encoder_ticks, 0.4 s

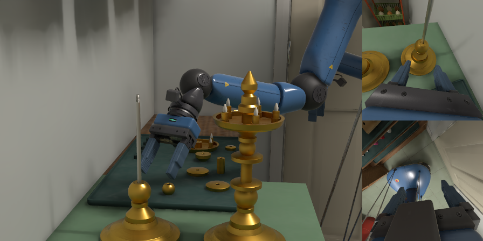R joints 0 -26 132 0 -106 0, 272 -215 843, 0 0 -100, 0 -100 0, 94. L joints 53 16 87 -26 -66 -143, 356 739 898, 2 71 -70, 100 -3 0, 60. Torso joints 693. Base. Camera -180 1589 1230, 48 -85 -22, -87 -49 0
2046,1756,3546,2048,841,2049,94,2657,2233,3037,1751,1298,426,60,693,0,0,2048

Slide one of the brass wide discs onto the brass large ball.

2047,1756,3546,2048,841,2049,94,2545,2075,3204,1751,1291,424,80,693,0,0,2048
